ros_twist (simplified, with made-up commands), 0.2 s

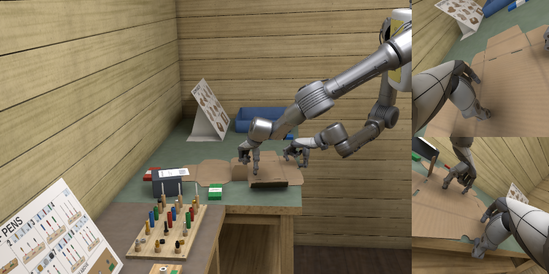R 488 -122 16, 35 -14 -92, 87 -32 38, 27, tips 14 19 123, 17 78 124, 7 47 81, -11 43 72. L 664 -48 18, 1 -1 -100, -57 82 -1, 49, tips 11 -5 134, 16 -93 136, 6 -47 76, -11 -44 68. Base. Camera 500 1900 720, 17 -95 -27, -99 -16 -5

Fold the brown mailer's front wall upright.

right_twist: {linear: {x: 0.004, y: 0.003, z: 0.028}, angular: {x: -0.06, y: -0.16, z: 0.00}}
right_gripper: {position: 0.012}
right_thumb: {thumb_x: 0.000, thumb_y: 0.005, thumb_z: -0.001}
right_index: {index_x: 0.000, index_y: 0.000, index_z: 0.000}
right_middle: {middle_x: 0.000, middle_y: 0.000, middle_z: 0.000}
right_ring: {ring_x: 0.000, ring_y: 0.000, ring_z: 0.000}
left_twist: {linear: {x: 0.000, y: 0.000, z: 0.000}, angular: {x: 0.00, y: 0.00, z: 0.00}}
left_gripper: {position: 0.047}
left_thumb: {thumb_x: 0.000, thumb_y: 0.000, thumb_z: 0.000}
left_index: {index_x: 0.000, index_y: -0.005, index_z: -0.005}
left_middle: {middle_x: 0.000, middle_y: 0.000, middle_z: 0.006}
left_ring: {ring_x: 0.000, ring_y: 0.000, ring_z: 0.000}
cmd_vel: {linear: {x: 0.000, y: 0.000}, angular: {z: 0.00}}
